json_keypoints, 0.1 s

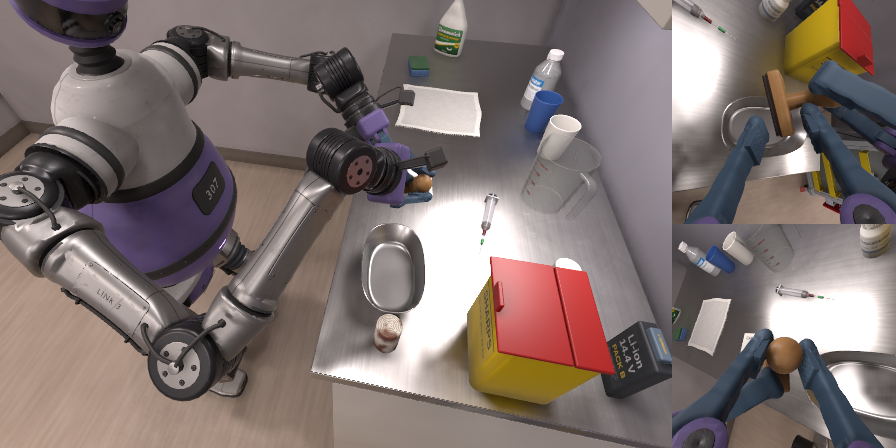R 619 -53 214, 57 56 -60, 2 -74 -67, 24. L 578 -20 191, 62 -46 -63, 26 -64 72, 35. Camera 563 -517 639, -13 63 -77, 98 20 0
{"right": {"points": [550.0, -119.9, 286.7, 618.2, -37.0, 228.8, 618.9, -69.5, 199.6]}, "left": {"points": [503.1, 34.9, 266.4, 585.0, -38.0, 210.5, 570.9, -2.9, 170.9]}}

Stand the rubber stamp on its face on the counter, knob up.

{"right": {"points": [549.7, -119.9, 287.1, 618.2, -45.8, 221.4, 618.6, -60.7, 208.0]}, "left": {"points": [501.0, 36.7, 268.4, 582.9, -36.2, 212.5, 568.9, -1.1, 172.9]}}
